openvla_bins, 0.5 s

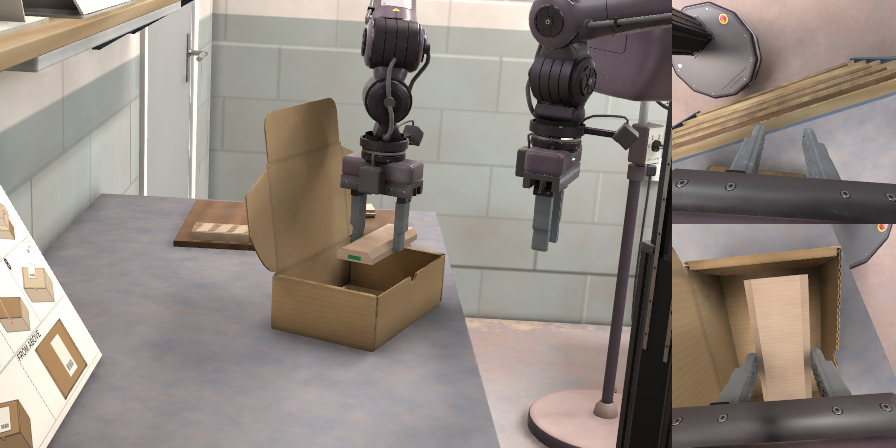R 62 22 1603, -5 96 26, 89 16 -43, 55. L 273 17 1421, -5 96 26, -43 22 -88, 40. Base. Camera 1412, 5 -96 -26

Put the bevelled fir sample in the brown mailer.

119 192 134 128 128 128 114 128 128 128 128 128 128 92 128 128 128
